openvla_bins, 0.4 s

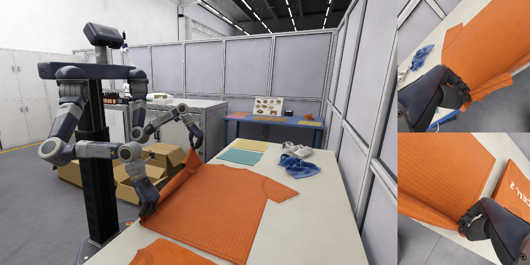R -200 295 815, -27 89 38, 84 41 -35, 0, tips 13 41 124, 21 52 126, 6 53 126, -13 47 121, -27 49 109. L -25 89 1239, -13 94 32, -88 -25 40, 0, tips 16 -38 125, 22 -51 126, 5 -49 126, -12 -47 122, -28 -49 109. Base. Camera 1346, 1 -97 -25

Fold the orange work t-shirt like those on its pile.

111 126 136 128 128 128 0 128 128 128 128 128 128 128 128 128 128 128 128 128 128 128 128 128 128 128 128 128 0 128 128 128 128 128 128 128 128 128 128 128 128 128 128 128 146 128 128
